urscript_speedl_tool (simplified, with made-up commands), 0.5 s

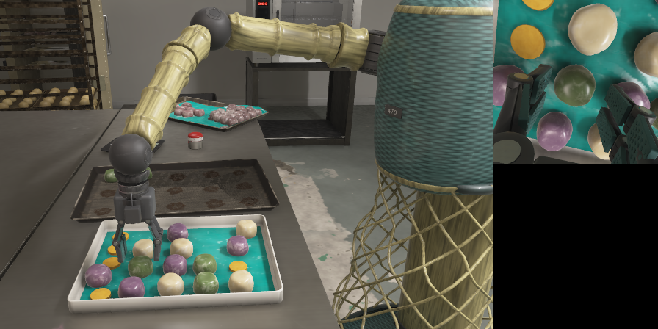R -239 550 867, 0 100 0, 100 0 9, 64. Base. Camera 614, 0 37 93, 100 -1 0

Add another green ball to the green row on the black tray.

speedl(in_tool([0.000, -0.001, 0.062, 0.00, 0.00, 0.00]), a=5)
rq_move(109)
set_base([0.000, 0.000, 0.000])
